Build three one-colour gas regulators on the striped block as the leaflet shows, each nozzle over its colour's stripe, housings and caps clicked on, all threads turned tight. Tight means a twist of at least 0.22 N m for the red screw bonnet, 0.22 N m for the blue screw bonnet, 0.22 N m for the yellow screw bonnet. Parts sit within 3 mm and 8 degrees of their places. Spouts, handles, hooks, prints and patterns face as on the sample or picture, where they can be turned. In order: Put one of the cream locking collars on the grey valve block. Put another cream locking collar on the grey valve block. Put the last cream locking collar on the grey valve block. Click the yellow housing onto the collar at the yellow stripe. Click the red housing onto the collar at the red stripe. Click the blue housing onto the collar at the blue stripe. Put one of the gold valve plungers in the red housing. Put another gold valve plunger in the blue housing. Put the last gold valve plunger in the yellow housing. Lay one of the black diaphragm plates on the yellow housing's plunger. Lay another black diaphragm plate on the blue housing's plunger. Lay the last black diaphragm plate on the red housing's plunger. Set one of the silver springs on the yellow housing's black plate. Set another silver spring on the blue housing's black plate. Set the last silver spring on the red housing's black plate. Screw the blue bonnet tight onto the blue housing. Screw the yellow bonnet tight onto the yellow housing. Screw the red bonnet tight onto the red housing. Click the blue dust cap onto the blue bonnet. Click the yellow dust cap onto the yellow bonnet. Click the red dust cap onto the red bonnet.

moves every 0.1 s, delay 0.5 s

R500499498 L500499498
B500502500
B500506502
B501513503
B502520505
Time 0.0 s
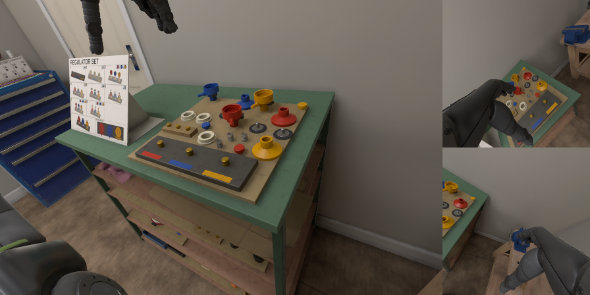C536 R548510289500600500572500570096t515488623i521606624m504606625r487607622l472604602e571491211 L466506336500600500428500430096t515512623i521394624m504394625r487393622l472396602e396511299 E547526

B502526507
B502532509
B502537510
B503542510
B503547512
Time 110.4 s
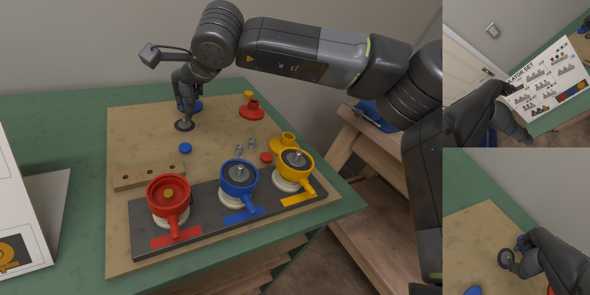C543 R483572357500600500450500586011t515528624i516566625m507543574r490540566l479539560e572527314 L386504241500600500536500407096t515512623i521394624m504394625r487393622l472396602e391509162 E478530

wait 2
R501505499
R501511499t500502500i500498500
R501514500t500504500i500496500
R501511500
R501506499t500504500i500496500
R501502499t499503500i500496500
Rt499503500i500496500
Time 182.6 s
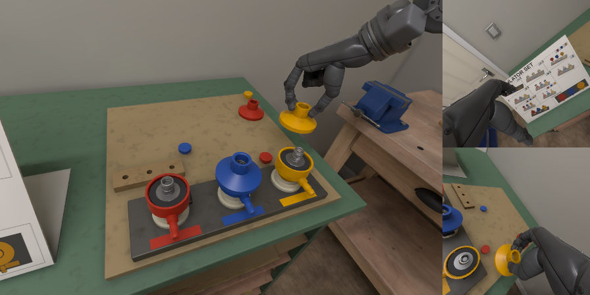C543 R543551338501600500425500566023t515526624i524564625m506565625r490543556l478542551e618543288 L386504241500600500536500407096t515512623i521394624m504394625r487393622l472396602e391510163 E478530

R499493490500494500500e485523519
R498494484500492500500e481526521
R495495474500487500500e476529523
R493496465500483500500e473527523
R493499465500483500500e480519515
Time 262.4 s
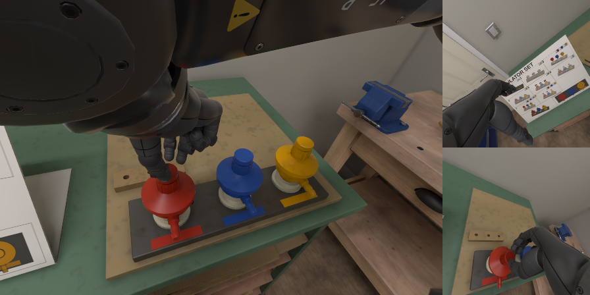C543 R487550295500600500521500598023t515529623i523568625m506567625r490541563l478540557e555497298 L386504241500600500536500407096t515512623i521394624m504394625r487393622l472396602e391509163 E478530

R502469499l501499501
R501471499
R501479499
R501489500
hold
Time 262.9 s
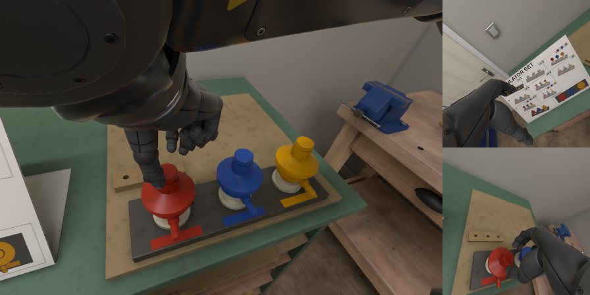C543 R487548295500600500521500598043t515517624i524575625m506575625r490541565l478540559e555496298 L386504241500600500536500407096t515512623i521394624m504394625r487393622l472396602e391509163 E478530

hold
hold
hold
hold
hold
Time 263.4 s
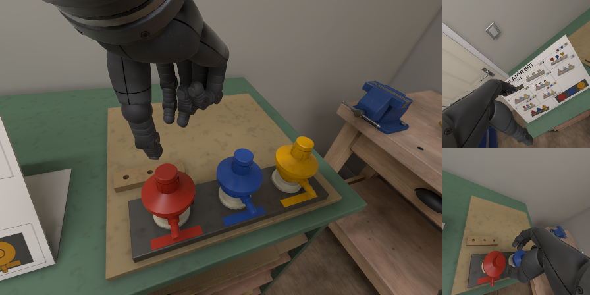C543 R487536295500600500521500598042t515518624i524575625m506575625r490540566l479539560e556494295 L386504241500600500536500407096t515512623i521394624m504394625r487393622l472396602e391510163 E478530

hold
hold
hold
hold
hold
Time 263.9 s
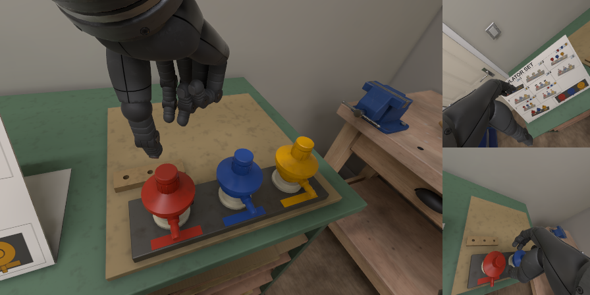C543 R487536295500600500521500598042t515518624i524575625m506575625r490540566l479539560e556494295 L386504241500600500536500407096t515512623i521394624m504394625r487393622l472396602e391509163 E478530

hold
hold
hold
hold
hold
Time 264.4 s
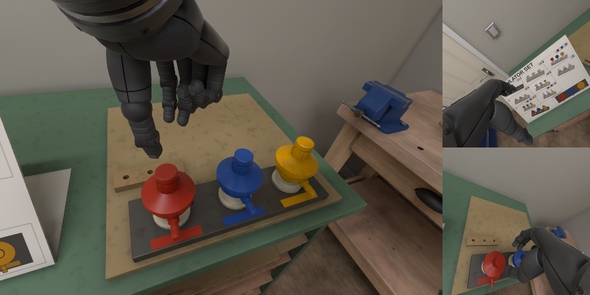C543 R487536295500600500521500598042t515518624i524575625m506575625r490540566l479539560e556494295 L386504241500600500536500407096t515512623i521394624m504394625r487393622l472396602e391509163 E478530

done
